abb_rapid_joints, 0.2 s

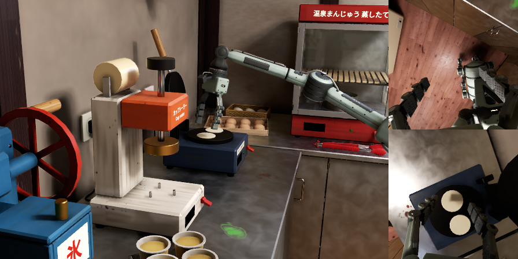R joints -45 123 46 36 115 -96 -43, 562 -660 166, 23 6 -97, 29 -96 1, 78. L joints 160 32 -132 81 -37 105 -146, 467 215 315, 0 0 -100, 0 -100 0, 116. Torso joints 233. Camera 1135 763 563, -33 -90 -27, -94 34 2
T_ROB_R: MoveAbsJ [-44.8,122.6,46.5,35.6,115.2,-96.0,-43.3], vmax, fine, tool0;
T_ROB_R: g_MoveTo 77.9;
T_ROB_L: MoveAbsJ [160.5,31.9,-132.0,81.2,-37.1,105.4,-145.7], vmax, fine, tool0;
T_ROB_L: g_MoveTo 116.0;
Set_torso [232.9];

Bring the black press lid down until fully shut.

T_ROB_R: MoveAbsJ [-36.8,119.6,46.6,41.2,112.6,-93.6,-37.1], vmax, fine, tool0;
